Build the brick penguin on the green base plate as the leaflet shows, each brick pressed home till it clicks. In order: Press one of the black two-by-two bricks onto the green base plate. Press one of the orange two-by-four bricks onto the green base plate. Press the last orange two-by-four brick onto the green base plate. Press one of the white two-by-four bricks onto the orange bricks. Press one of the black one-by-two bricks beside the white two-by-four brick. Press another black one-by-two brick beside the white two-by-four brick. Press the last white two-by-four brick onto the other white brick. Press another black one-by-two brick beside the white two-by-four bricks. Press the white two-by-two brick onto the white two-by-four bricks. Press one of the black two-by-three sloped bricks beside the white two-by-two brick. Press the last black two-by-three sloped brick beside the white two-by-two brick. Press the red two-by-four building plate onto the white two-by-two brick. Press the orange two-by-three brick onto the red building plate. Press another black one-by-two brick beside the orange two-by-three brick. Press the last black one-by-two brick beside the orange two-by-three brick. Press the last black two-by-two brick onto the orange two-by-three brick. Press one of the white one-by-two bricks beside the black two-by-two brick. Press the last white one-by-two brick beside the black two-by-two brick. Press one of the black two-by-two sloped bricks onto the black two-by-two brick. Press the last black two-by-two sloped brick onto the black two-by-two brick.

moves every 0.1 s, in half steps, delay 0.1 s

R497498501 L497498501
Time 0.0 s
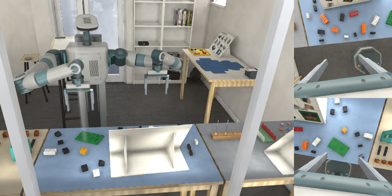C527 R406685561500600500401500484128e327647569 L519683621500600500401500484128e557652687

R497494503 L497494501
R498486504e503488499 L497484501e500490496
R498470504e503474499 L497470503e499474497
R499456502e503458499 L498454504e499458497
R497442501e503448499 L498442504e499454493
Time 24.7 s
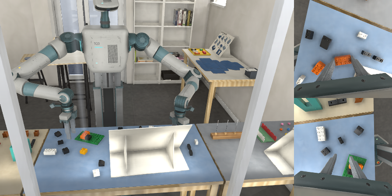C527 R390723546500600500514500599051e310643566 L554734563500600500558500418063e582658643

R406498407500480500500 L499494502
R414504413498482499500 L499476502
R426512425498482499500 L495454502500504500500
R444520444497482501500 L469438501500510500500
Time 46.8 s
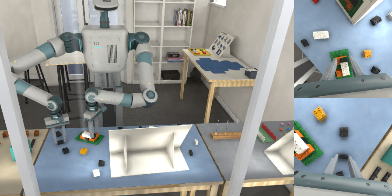C527 R374735547500600500412500453030e301631569 L426723555500600500464500407049e506670579

L534476513500544500503
L542482515500546500500
L547488517500546500500
L550492516500544500500
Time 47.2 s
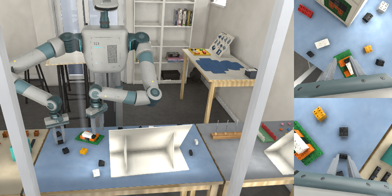C527 R374734547500600500412500453030e300631570 L432719557500600500440500420052e512666577

R502496501 L548492515500544500500
R502476501498496499500 L548496515501544498500
R503454503498492499500 L548498515501544498500
R515434511500478500500 L548500515500544500500
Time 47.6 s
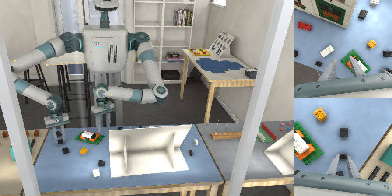C527 R374732547500600500412500452030e300631570 L441718559500600499420500439052e522662578

R530428520502466501500 L550504516500544500500e552476506
R551428528502456501500 L547508517502546501500
R567434537500454500500e541472457 L545512516502546501500
R579452543500452500500e556486449 L541512512500544500500
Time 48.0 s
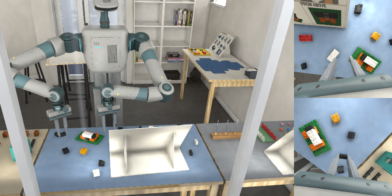C527 R380720550500600500424500435030e300625568 L449719562500600500407500464052e531659579

R584472547499452502500e569500444 L538514513500544500500
R586496548502452501500e578516445 L532514512500544500500
R580510545502454501500e578520450 L530516511501544498500
R564526538500454500500e568522461 L525514509500544500500
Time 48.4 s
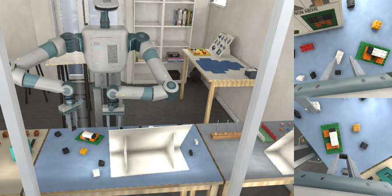C527 R394716558500600500447500416030e311624559 L455722563500600500400500491052e538656581

R545536527500456500500e556524473 L523514508500544500500
R526540516501466498500 L519514506500544500500
R512538508501480498500 L515514507500544500500
R503524503 L509512504500544500500
